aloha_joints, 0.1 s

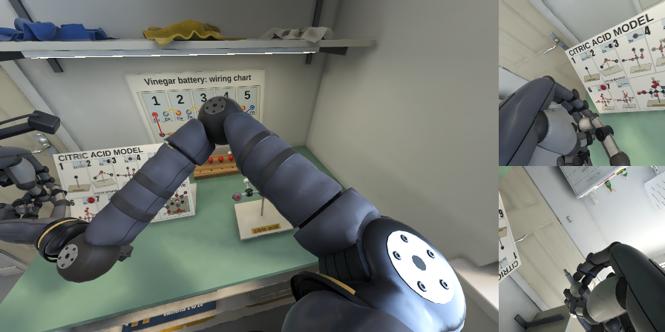R joints 106 4 -114 108 0 -76 9, 583 107 315, 96 -18 23, 24 94 -24, 24, tips 15 27 125, 23 65 126, 6 67 125, -10 40 66, -22 39 59. L joints 109 33 -88 100 69 -85 65, 589 105 322, 7 5 -100, -100 1 -7, 15, tips 15 -30 124, 24 -59 125, 6 -60 125, -10 -43 56, -22 -42 51. Torso joints 710. Base. Head -42 38. Camera 114 -57 583, 58 -52 -62, -67 -74 0
[1.902, 0.574, -1.535, 1.737, 1.212, -1.487, 1.143, 0.15, 0.015, -0.030, 0.124, 0.024, -0.059, 0.125, 0.006, -0.060, 0.125, -0.010, -0.043, 0.056, -0.022, -0.042, 0.051, 1.858, 0.072, -1.997, 1.886, -0.001, -1.326, 0.154, 0.25, 0.015, 0.027, 0.125, 0.023, 0.065, 0.126, 0.006, 0.067, 0.125, -0.010, 0.040, 0.066, -0.022, 0.039, 0.059, 0.710, 0.000, 0.000, 0.000, -0.732, 0.669]

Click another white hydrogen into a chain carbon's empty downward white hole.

[1.902, 0.574, -1.535, 1.737, 1.212, -1.487, 1.143, 0.00, 0.016, -0.039, 0.122, 0.023, -0.055, 0.124, 0.006, -0.056, 0.123, -0.010, -0.042, 0.056, -0.021, -0.041, 0.051, 1.858, 0.072, -1.997, 1.886, -0.001, -1.326, 0.154, 0.15, 0.015, 0.032, 0.125, 0.023, 0.059, 0.126, 0.006, 0.062, 0.125, -0.010, 0.040, 0.066, -0.022, 0.039, 0.059, 0.710, 0.000, 0.000, 0.000, -0.730, 0.669]
